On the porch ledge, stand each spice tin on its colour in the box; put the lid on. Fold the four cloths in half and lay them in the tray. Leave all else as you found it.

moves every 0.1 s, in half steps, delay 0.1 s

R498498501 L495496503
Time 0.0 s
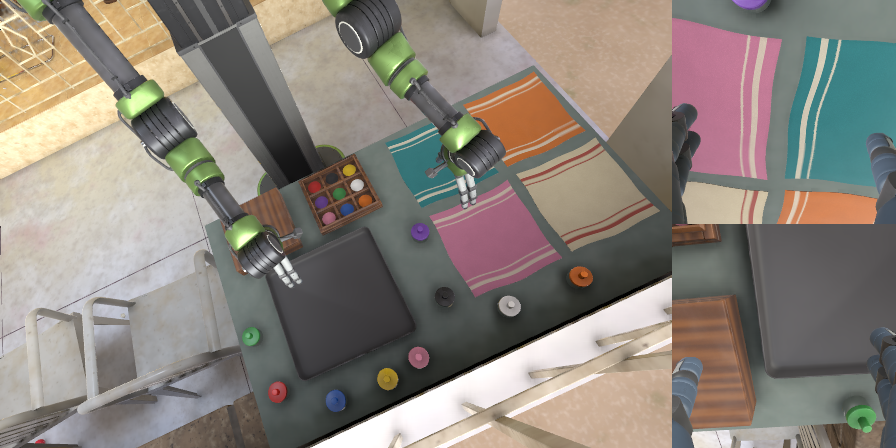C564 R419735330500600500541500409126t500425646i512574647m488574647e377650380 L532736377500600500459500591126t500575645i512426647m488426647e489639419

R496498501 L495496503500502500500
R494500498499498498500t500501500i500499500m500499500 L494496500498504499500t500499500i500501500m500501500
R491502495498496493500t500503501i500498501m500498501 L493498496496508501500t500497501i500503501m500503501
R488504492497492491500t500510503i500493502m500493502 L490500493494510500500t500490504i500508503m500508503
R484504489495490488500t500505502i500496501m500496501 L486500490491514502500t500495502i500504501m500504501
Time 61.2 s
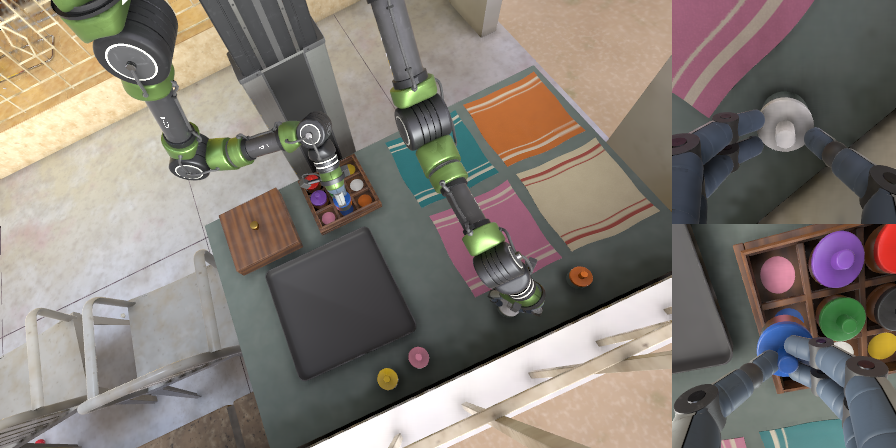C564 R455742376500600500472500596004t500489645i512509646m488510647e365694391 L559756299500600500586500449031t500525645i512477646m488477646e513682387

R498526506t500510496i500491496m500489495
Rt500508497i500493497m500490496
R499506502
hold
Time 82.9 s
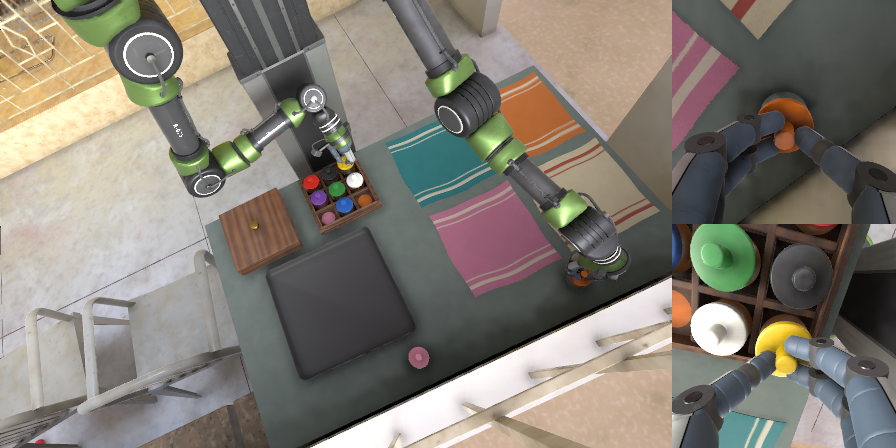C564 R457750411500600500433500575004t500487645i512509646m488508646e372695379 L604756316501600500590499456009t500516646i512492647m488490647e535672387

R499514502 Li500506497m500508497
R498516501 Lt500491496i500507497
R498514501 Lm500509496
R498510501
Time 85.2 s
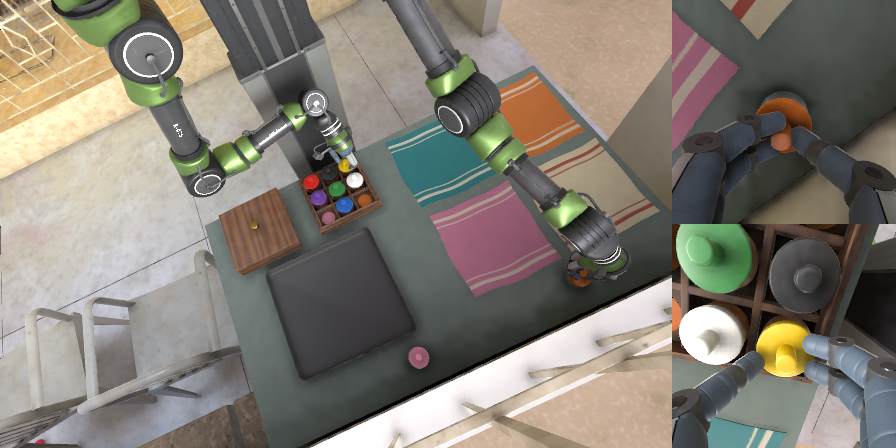C564 R457754411500600500433500575030t500476646i512523646m488523647e372695379 L604756316501600500590499456004t500512645i512493646m488490647e535672387

R498468501
R498458501
R501448498
R504442493
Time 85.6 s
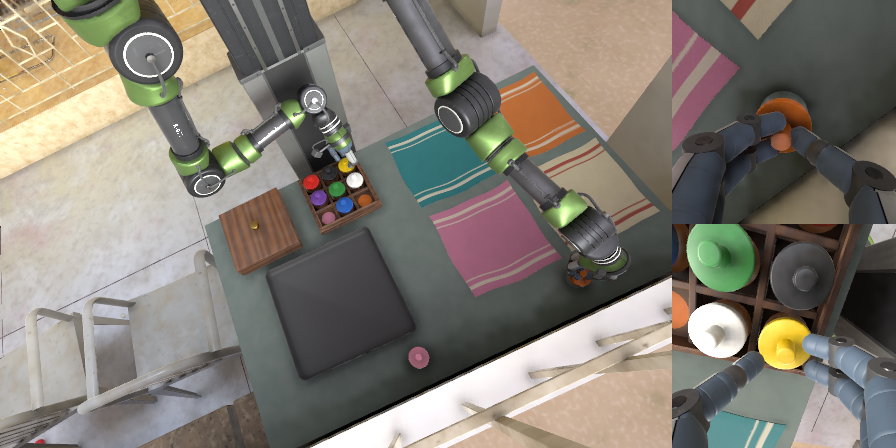C564 R457750411500600500433500575030t500476646i512523646m488523647e372695379 L604756316501600500590499456004t500512645i512493646m488490647e535672387

R512444481501504498500
R520452466500508500500
R534468443500516500500
R546482422498520499500
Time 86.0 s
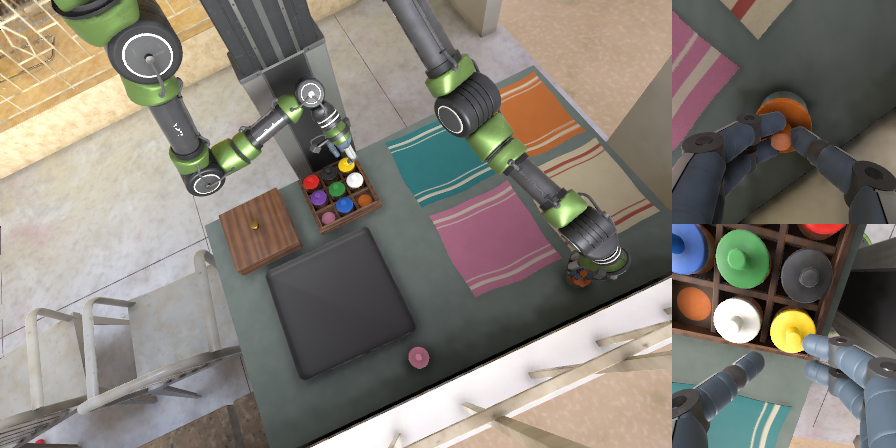C564 R458742409500600500435500576030t500476646i512523646m488523647e372695380 L604756316501600500590499456004t500512645i512493646m488490647e535672387

R555494406498526499500
R560498397498526499500 L498496501
R562500391498528499500 L498488501
R560502389498526499500 L498478501
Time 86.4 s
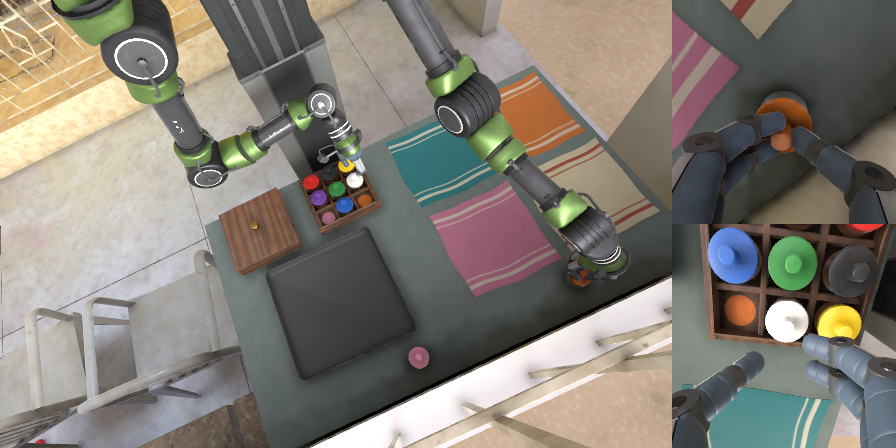C564 R466740396500600500444500583030t500476646i512523646m488523647e375697386 L604756316501600500590499456004t500512645i512493646m488490647e535672387

R557502386499524498500 L498464501
R555502385499520498500 L498454501
R553502384499516498500 L498442501
R551502384498516499500 L493434502
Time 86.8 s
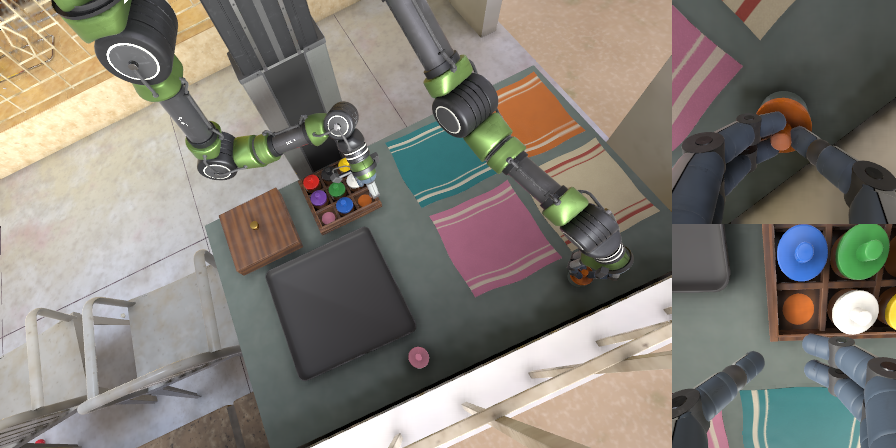C564 R476740378500600500456500590030t500476646i512523646m488523647e383698391 L604752316501600500590499456004t500512645i512493646m488490647e534674388

R548502381498516499500 L484432504501502502500
R546500380498516499500 L471434508
R542500379498514499500 L446448513
R540500380498512499500 L421464518
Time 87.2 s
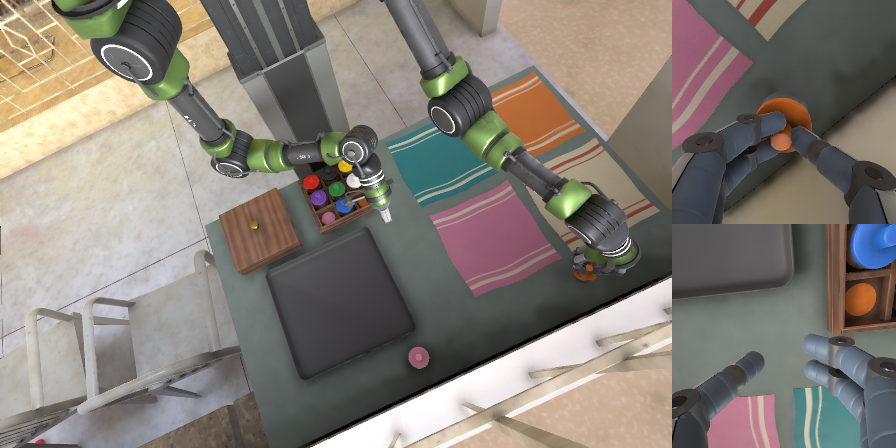C564 R484741359500600500464500593030t500476646i512523646m488523647e394698391 L602742316500600500589500455004t500512645i512493646m488490647e531677390

R536502379498510499500 L397478523
R534502379498510499500 L383488528
R530500378498508499500 L376494530
R531500376498508499500 L374498531
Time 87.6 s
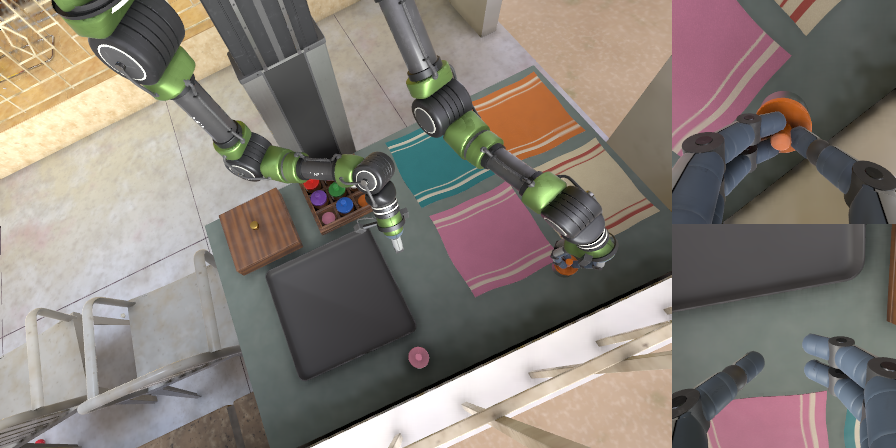C564 R491741340500600500470500595030t500476646i512523646m488523647e405697387 L588738319500600500589500455004t500512645i512493646m488490647e522685397

R527500376498508499500 L375498534500502500500
R525500374498508499500 L374498537
R523500375 L375498540500504500500
R521500375499506498500 L377498542
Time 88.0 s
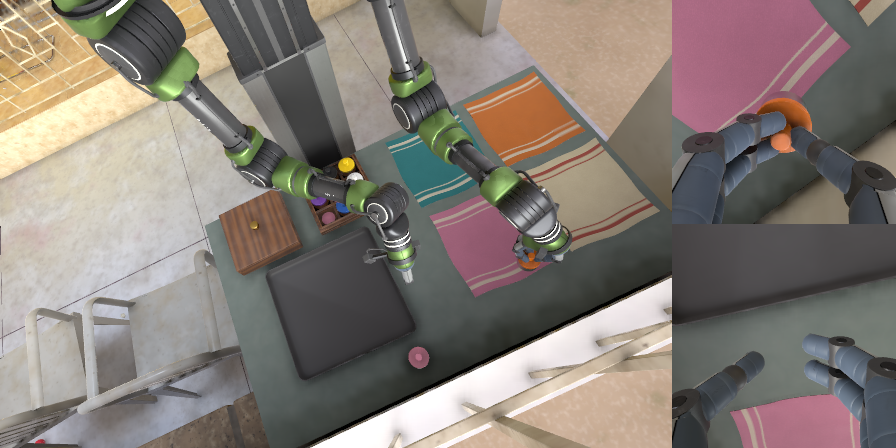C564 R496741320500600500474500597030t500476646i512523646m488523647e416694379 L569738324500600500589500454004t500512645i512493646m488490647e510692407

R516500375 L378498545502504501500
R513500374 L379498547501506502500
R511500374498504499500 L381498550i500507497m500513494
R509500373 L382500552499506502500
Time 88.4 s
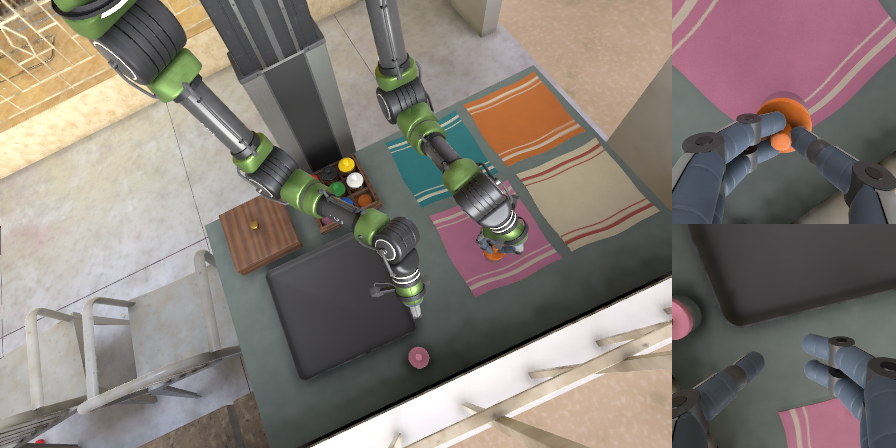C564 R499742300500600500476500597030t500476646i512523646m488523647e425690368 L550738331501600500588500452004t500512645i512493646m488490647e501696418

R508498375 L383498555500506500500
R506502383498502499500 L384498559500506500500
R505510401 L385498562500508500500
R505522422 L387498564502510501500
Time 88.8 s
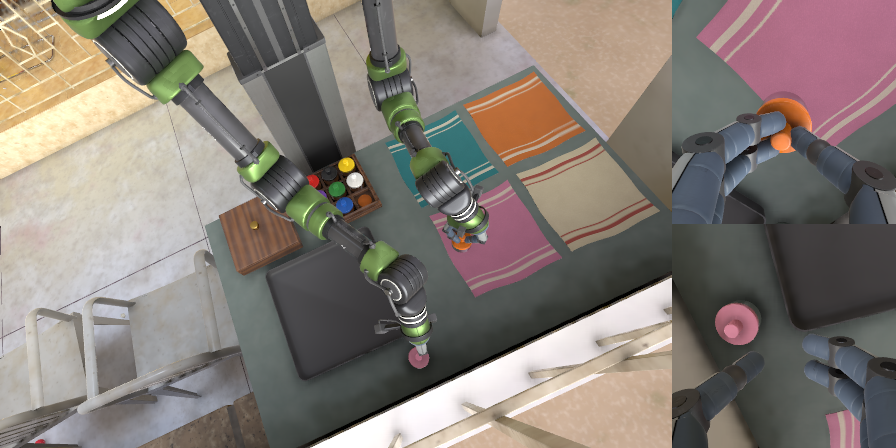C564 R501742280500600500478500598030t500476646i512523646m488523647e433681356 L532738339500600500586499450004t500512645i512493646m488490647e495698430

R503536449501502498500 L389500565501514502500
R501544469 L390500567501514502500
R498550485 L391500570499514502500
R497548495498500499500 L393498572500514500500
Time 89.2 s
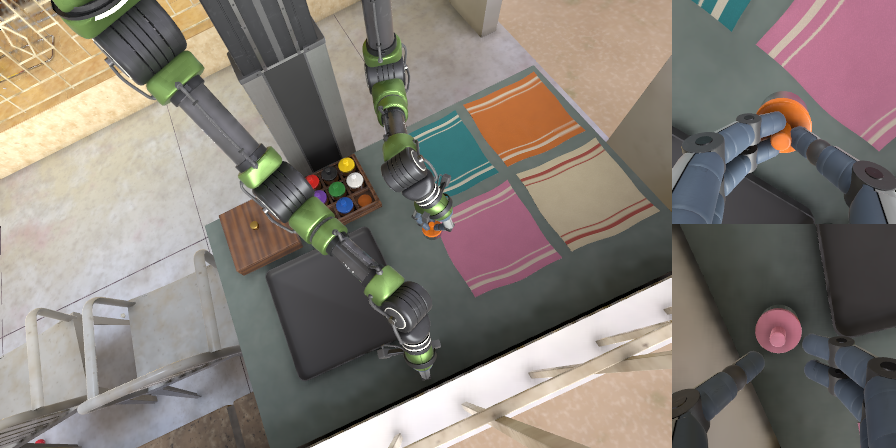C564 R502747269500600500479500598030t500476646i512523646m488523647e438674347 L514738349500600500583500444004t500512645i512493646m488490647e493698444

R498540499 L394498575500516500500
R499532502 L395498577502518501500
R499518502 L397500580501522502500
L401500581501524502500
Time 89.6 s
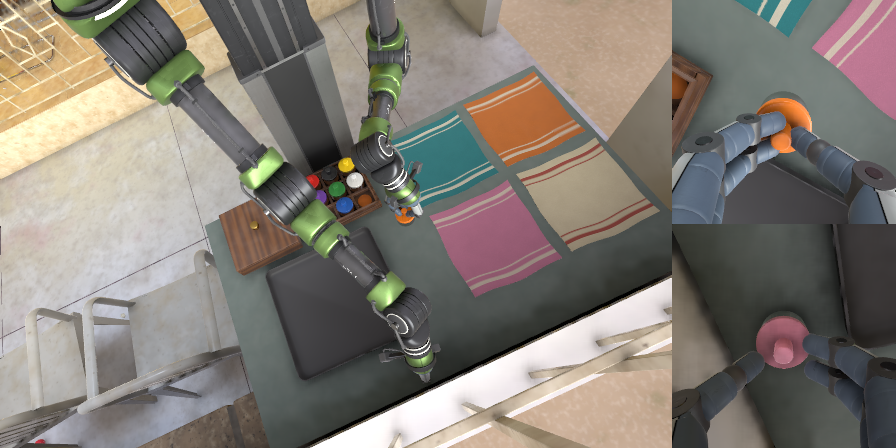C564 R502754269500600500479500598030t500476646i512523646m488523647e440670344 L497738360501600500578499438004t500512645i512493646m488490647e496696456

L403500580499526502500
L408498579499528502500
L415498575499526502500
L425502569501524502500
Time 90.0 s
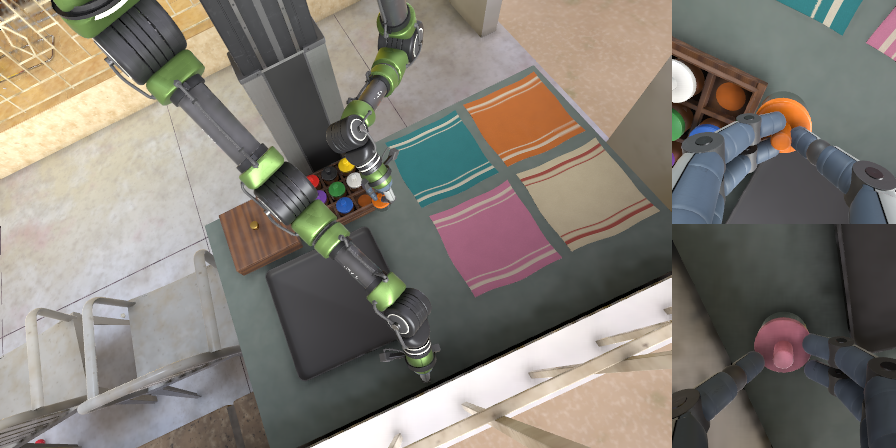C564 R502756269500600500479500598030t500476646i512523646m488523647e440670344 L482738373501600499569499427004t500512645i512493646m488490647e506694463

L440512555502518501500
L454522541502514501500
L470532524
L481536515
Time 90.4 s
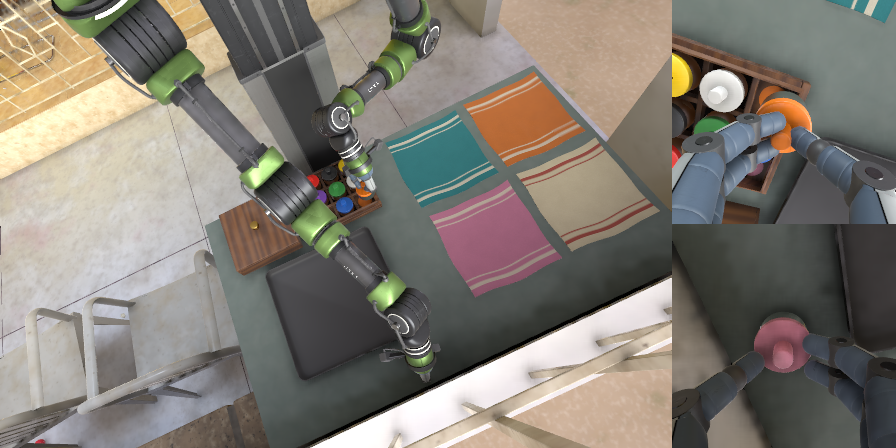C564 R502756269500600500479501598030t500476646i512523646m488523647e440670344 L472739382500600499560499420004t500512645i512493646m488490647e515692463

L489536507
L495530503
hold
hold
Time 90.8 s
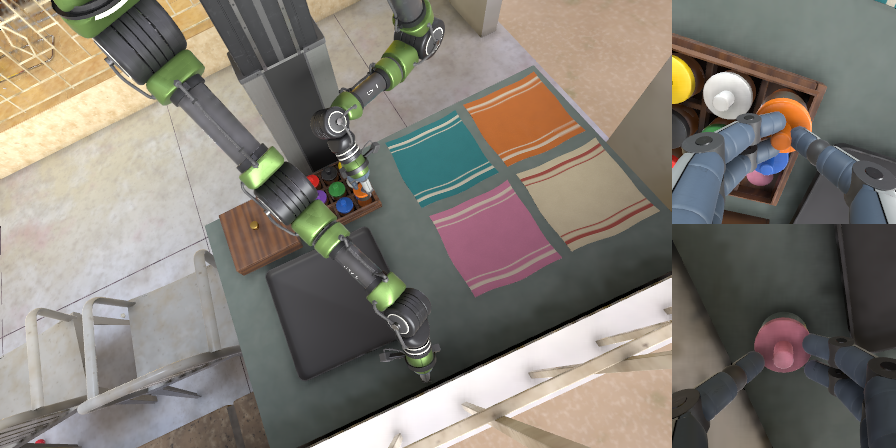C564 R502756269500600500479501598030t500476646i512523646m488523647e440670344 L470745384500600500559500419004t500512645i512493646m488490647e516692462

L499502502
hold
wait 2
R496500501 L496500501
R494502500t500501500m500499500 L496502501
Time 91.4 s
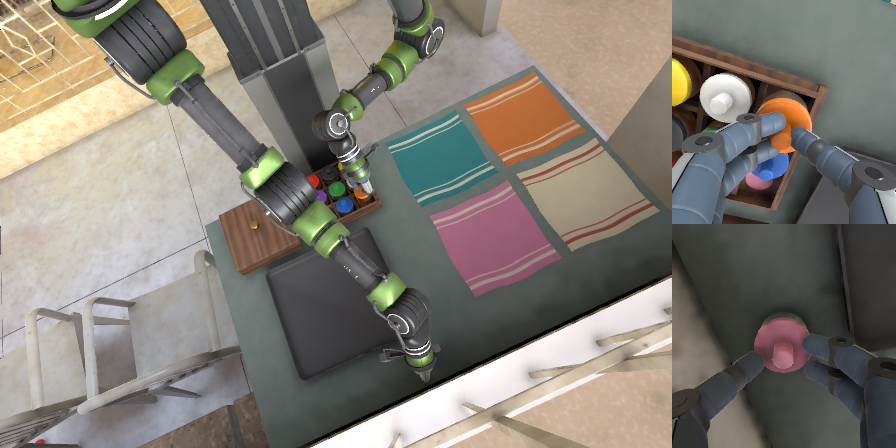C564 R502756269500600500479500598030t500476646i512523646m488523647e440670344 L470746384500600500559500419004t500512645i512493646m488490647e516692463

Rt500505500i500496500m500495500 L496506499
L496510499
Rt500505500i500496500m500495500 L496512499
Rt500505500i500496500m500495500 L496514501
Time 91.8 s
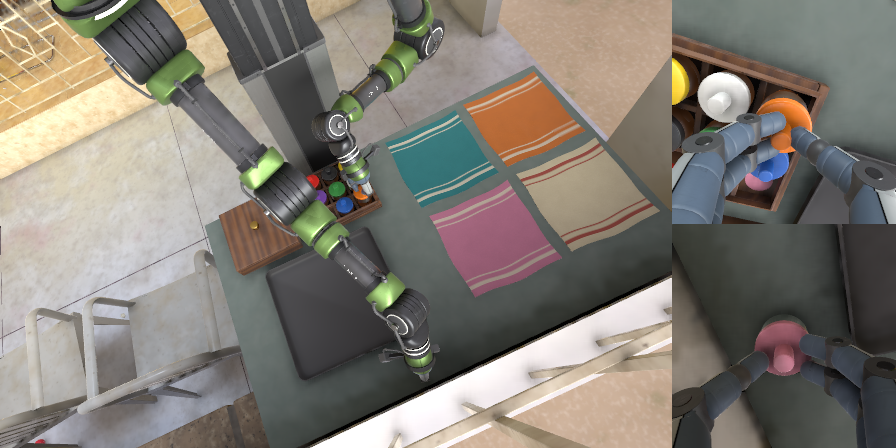C564 R501756268500600500479500598022t500480646i512520646m488519647e440670344 L469747383500600500559500419004t500512645i512493646m488490647e516692462

Rt500505500i500496500m500495500 L498514501
Rt500505500i500496500m500495500 L498514501
Rt500505500i500496500m500495500 L498514501
Rt500501500i500496500m500495500 L498514501
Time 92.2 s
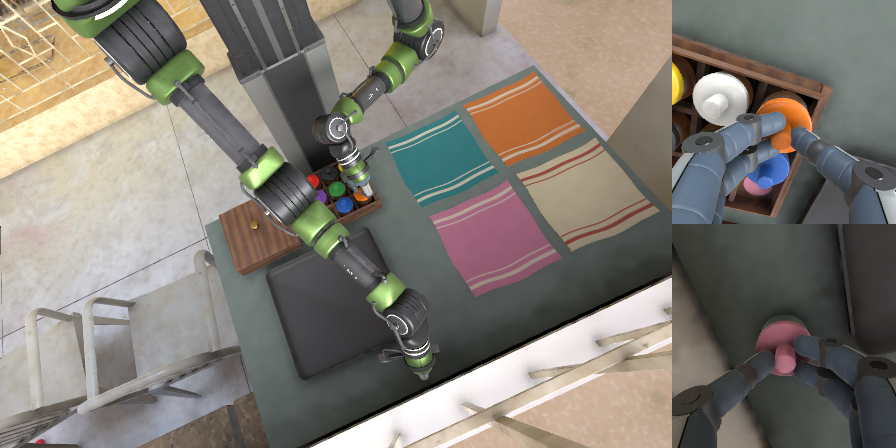C564 R501756268500600500479501598012t500485646i512515646m488514647e440670344 L469749383500600500559500419004t500512645i512493646m488490647e516692462

Ri500496500m500495500 L498514501
Ri500496501m500499500 L498514501
Ri500495500 L499514502
Ri500495500 L499514502
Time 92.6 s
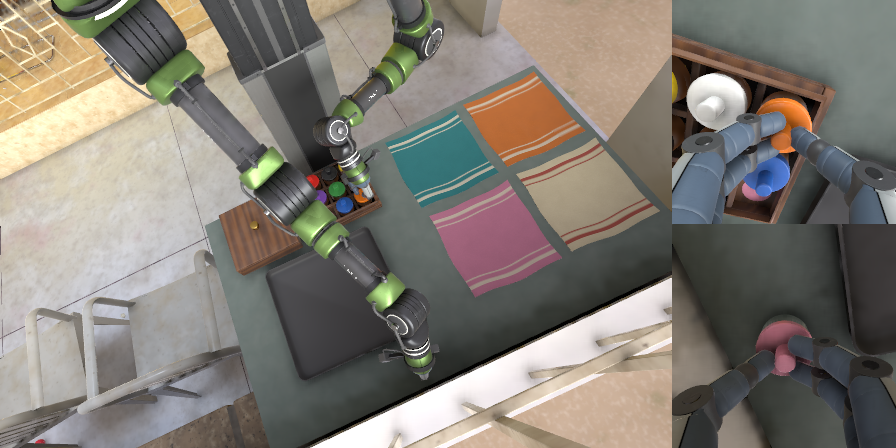C564 R501756268500600500479500598009t500485646i512511647m488511647e440670344 L469752383500600500559500419004t500512645i512493646m488490647e516692462

R498498501t500504499i500498499m500497499 L499514502i500506498
Rt500508497i500496498m500494498 L498510501
Rt500512495i500493497m500491497 L498506501
Rt500510496i500493497m500493497
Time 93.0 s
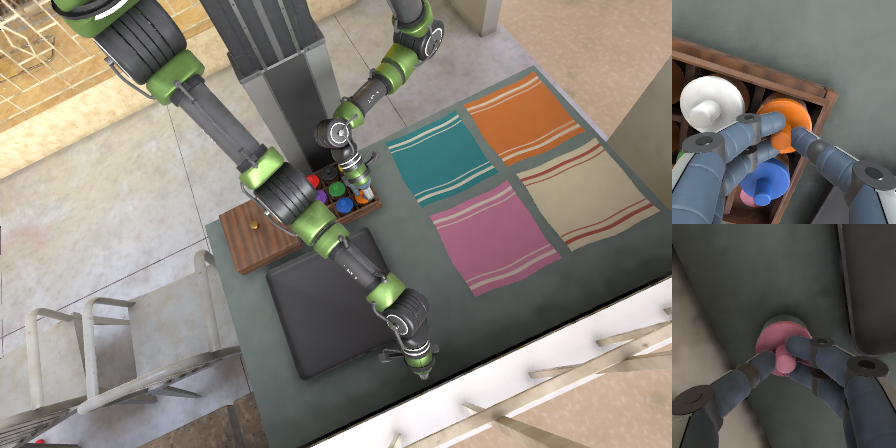C564 R501756268500600500479500598006t500487645i512510647m488510647e440670344 L469754383500600500559500419004t500512645i512492646m488490646e516692462

hold
Ri500492497
hold
hold
L498498501
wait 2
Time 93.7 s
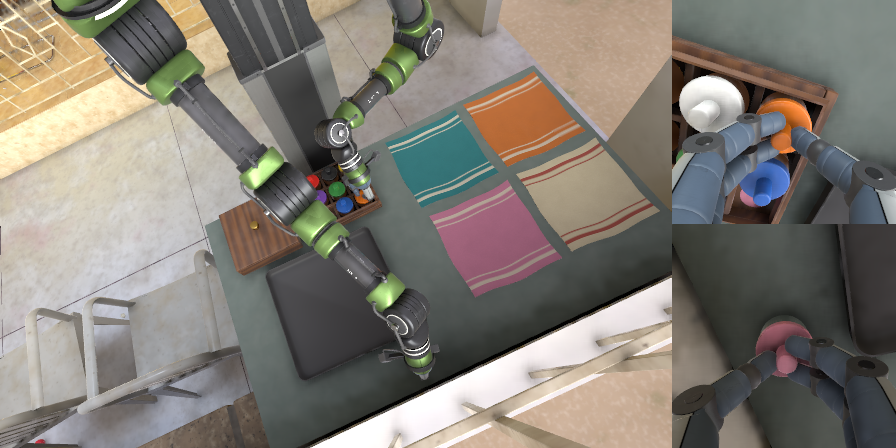C564 R501756268500600500479500598005t500488645i512509647m488509646e440670344 L469754383500600500559500419004t500512645i512492646m488491646e516692462

hold
R498490501 L498500501t500493498i500504499m500508497
R498478501 L498498501t500499500i500501500m500501500
R498462501 L498492501t500501500i500499500m500499500
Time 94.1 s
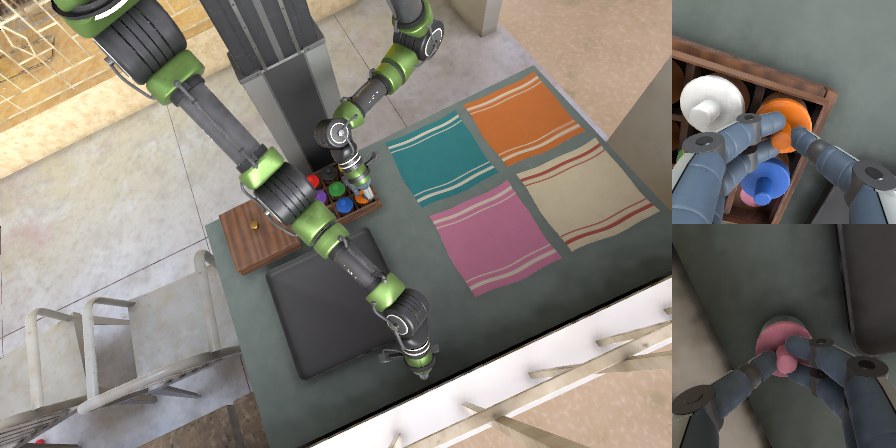C564 R501756268500600500479500598005t500488645i512510647m488509646e440670344 L469754383500600500559500419005t500513645i512492647m488490647e516692462

R497450503 L498480501t500502500i500497500m500498500
R496438505 L499460502t500503499i500496499m500497499
R496428507t500509496i500491496m500492497 L499442502t500506500i500491500m500493500
R489428522502502501500t500511496m500491497 L508430502t500512500i500484500m500487500
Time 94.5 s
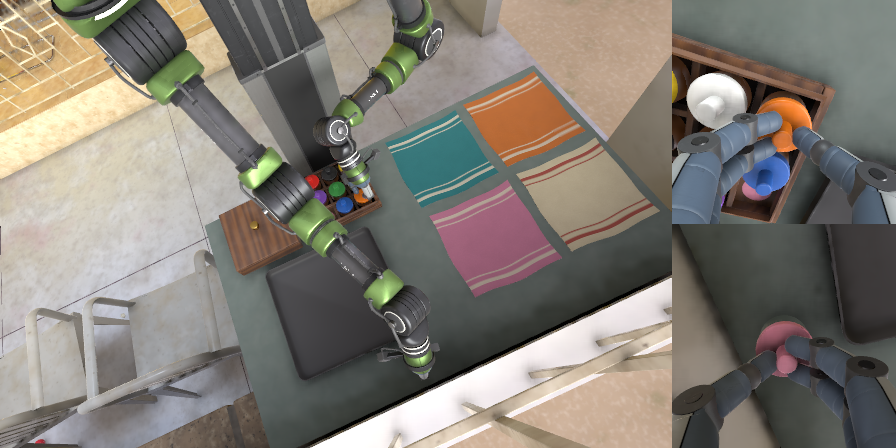C564 R501748269501600499479501598005t500488645i512510647m488509646e438673346 L469750383500600500559500419011t500516645i512489646m488487647e516692462

R482434539t500512495i500489495m500490496 L516426501t500508500i500488500m500490500
R470454566502506501500 L534432500500496500500t500504500i500494500m500494500
R461472589500508500500m500491496 L549442496500492500500
R452486605499510502500 L568456495500490500500
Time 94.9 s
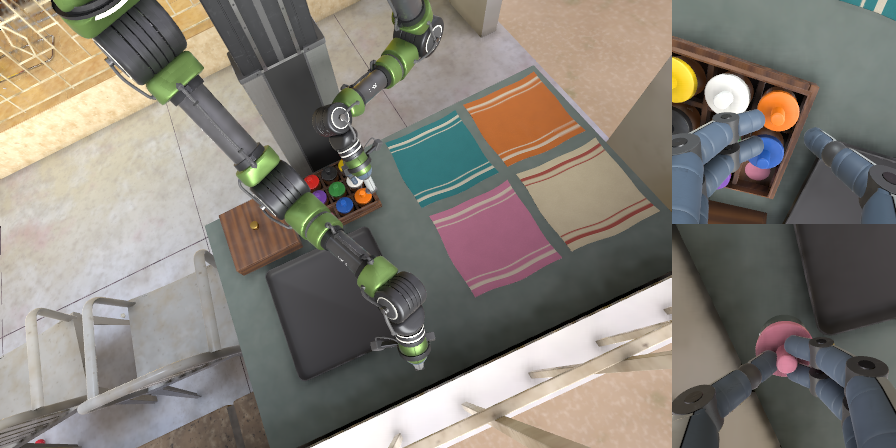C564 R498739275500600500481500598004t500488645i512509646m488508646e433679351 L472739383499600500559500420031t500524645i512477646m488477647e516691464

R447494614499510502500 L581468493501488498500
R445496615502510501500 L592476492499486498500
R442498616502510501500 L597480491499486498500
R441500614502510501500 L600482492499486498500
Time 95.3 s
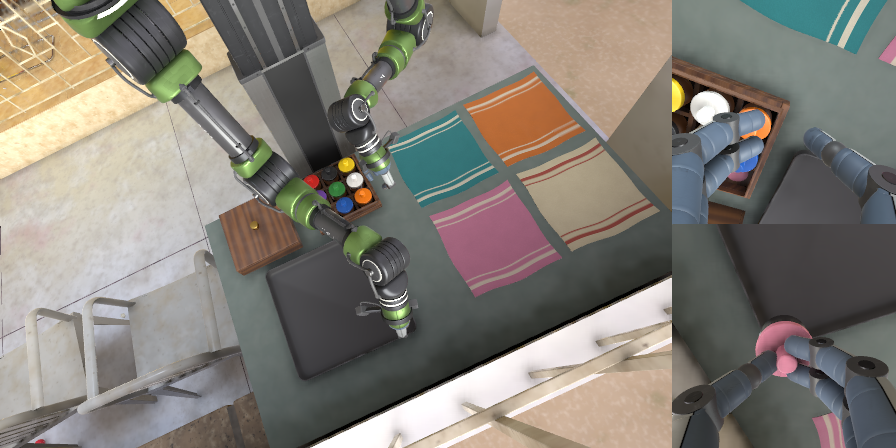C564 R490738292500600499486501599004t500488645i512509646m488508646e424689364 L485734382499600500565500424031t500524645i512477647m488477647e511690471

R441500614502508501500 L600484492501486498500
R439500613500508500500 L601484491498486499500
R437498613500508500500 L598484492498486499500
R435500612500508500500 L590484492499488498500
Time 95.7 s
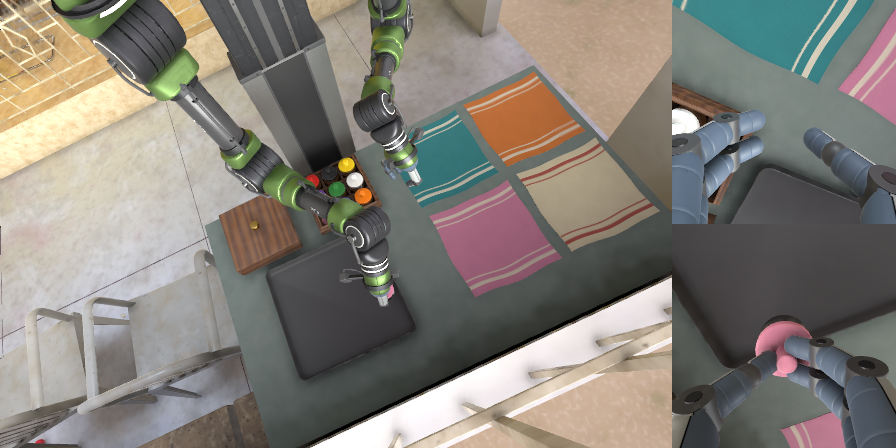C564 R481738310500600500491500600004t500488645i512509646m488508646e412695377 L501732380499600500570501429031t500524645i512477647m488477647e499689477

R434498610502508501500 L581486493499488498500
R434500610502508501500 L564488494
R432498609 L547492497501494498500
R430500608502506501500 L527494500
